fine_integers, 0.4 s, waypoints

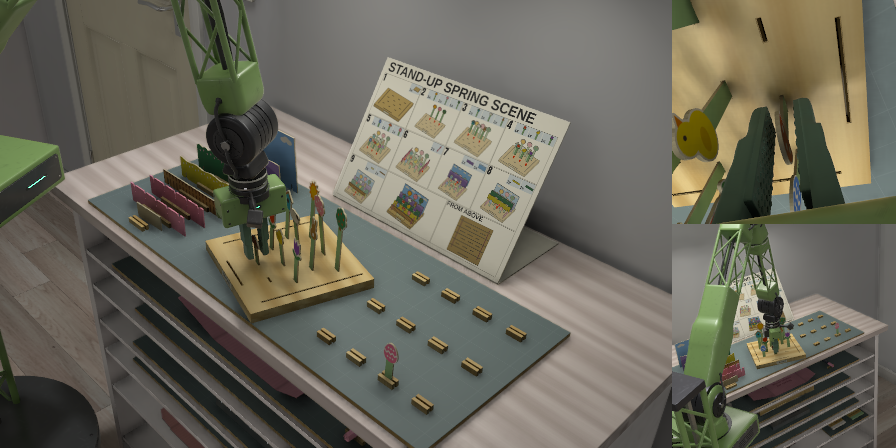R 671 87 44, 4 4 -100, -71 -70 -5, 16. Base. Camera 1149 -917 806, -27 80 -53, 95 32 1
67053,8701,4350,-28527,11920,-293,1631,0,0,0

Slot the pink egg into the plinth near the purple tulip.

67053,8703,4806,-28536,11910,-268,1600,-1,12,-1
